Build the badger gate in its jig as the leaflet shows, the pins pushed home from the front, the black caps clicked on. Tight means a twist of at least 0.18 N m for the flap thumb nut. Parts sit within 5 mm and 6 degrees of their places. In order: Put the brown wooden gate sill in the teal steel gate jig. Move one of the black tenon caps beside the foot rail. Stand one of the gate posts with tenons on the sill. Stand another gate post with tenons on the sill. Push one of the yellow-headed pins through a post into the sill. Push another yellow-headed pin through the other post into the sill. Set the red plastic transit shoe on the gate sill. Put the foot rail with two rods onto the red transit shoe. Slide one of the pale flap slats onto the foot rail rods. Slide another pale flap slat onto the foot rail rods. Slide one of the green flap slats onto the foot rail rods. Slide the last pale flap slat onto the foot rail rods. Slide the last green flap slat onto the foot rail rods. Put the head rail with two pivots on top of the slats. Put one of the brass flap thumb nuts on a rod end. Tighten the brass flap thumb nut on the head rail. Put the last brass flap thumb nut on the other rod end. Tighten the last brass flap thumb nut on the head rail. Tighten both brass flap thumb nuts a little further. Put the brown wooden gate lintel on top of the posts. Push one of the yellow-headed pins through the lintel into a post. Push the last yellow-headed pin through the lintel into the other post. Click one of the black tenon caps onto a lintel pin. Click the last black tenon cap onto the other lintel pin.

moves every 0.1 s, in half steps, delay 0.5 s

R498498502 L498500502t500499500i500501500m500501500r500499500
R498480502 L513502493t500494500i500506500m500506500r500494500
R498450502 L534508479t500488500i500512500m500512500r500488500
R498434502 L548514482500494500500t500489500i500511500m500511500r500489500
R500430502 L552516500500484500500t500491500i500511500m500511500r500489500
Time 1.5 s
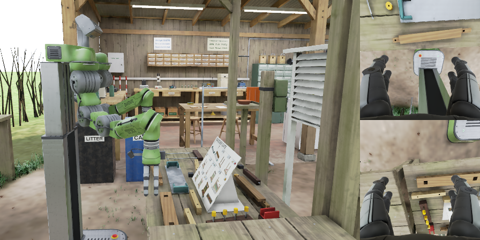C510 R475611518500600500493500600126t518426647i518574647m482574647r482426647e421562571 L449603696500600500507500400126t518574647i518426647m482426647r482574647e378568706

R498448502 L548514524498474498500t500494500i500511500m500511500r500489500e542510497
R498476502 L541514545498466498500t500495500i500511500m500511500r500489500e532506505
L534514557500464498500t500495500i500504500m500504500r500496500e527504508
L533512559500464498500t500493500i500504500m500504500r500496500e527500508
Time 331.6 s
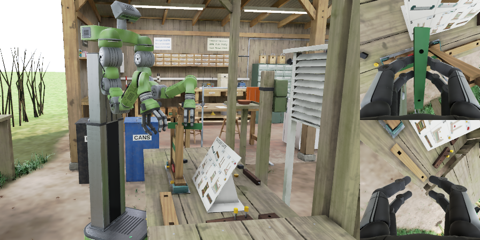C510 R475570580532591476578460453036t519474646i518527647m482527647r482473647e417550652 L514580671497598478482478404018t518516646i518482646m482482646r482516645e465538740

L466478497500538500500
L467480498502538499500
L467480498502536499500
L466480497501536502500
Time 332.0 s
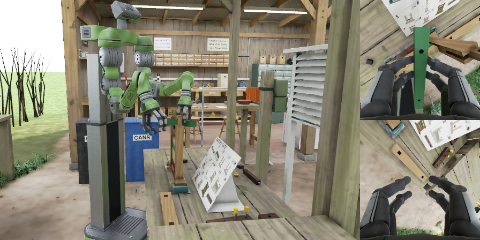C510 R475570580532591476578460453036t519474646i518527647m482527647r482473647e417550652 L506575668492598480456479413018t518516646i518482646m482482646r482516645e463534738

L466482497501536502500
L467482496502536499500
L466486494502536499500
L466486490502536499500
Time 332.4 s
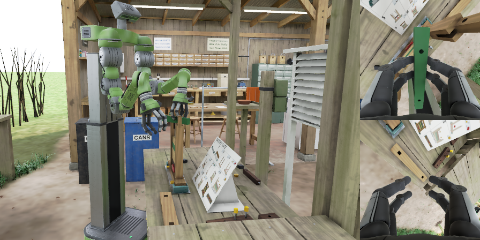C510 R475570580532591476578460453036t519474646i518527647m482527647r482473647e417550652 L498571666488598484433480428018t518516646i518482646m482482646r482516645e462530737

L467490487503536501500
L468492484501536502500
L470494485500534500500
L477496488500528500500
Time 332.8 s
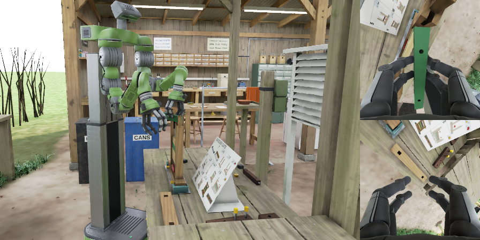C510 R475570580532591476578460453036t519474646i518527647m482527647r482473647e417550652 L491567665485598489416481449018t518516646i518482646m482482646r482516645e460526735

L484498493500518500500
hold
L498498504
L499498503500500500500
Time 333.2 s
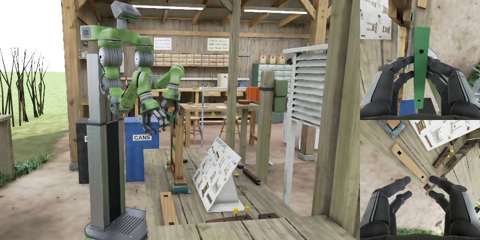C510 R475570580532591476578460453036t519474646i518527647m482527647r482473647e417550652 L484565662482598495405481474018t518516646i518482646m482482646r482516645e459521732

L499498503
hold
hold
hold
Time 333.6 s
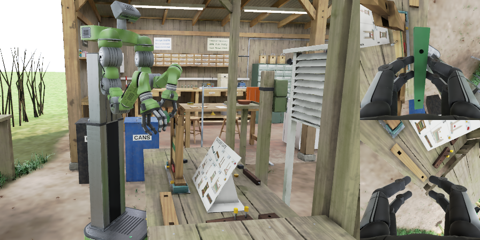C510 R475570580532591476578460453036t519474646i518527647m482527647r482473647e417550652 L481565660482598497403482485018t518516646i518482646m482482646r482516645e458519729

L499496505
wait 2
Lt500475487i500541474r500466482
hold
L499500503
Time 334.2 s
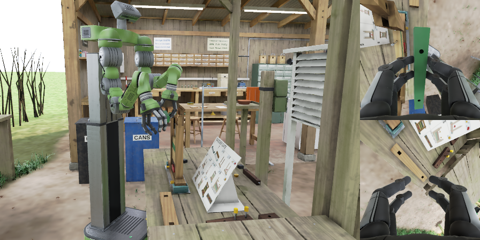C510 R475570580532591476578460453036t519474646i518527647m482527647r482473647e417550652 L482565660482598497403482485018t518516646i518482646m482482646r482516645e458519729

L507500505
L520500507
L533500509501500497500
L543502510
L545504511498500497500
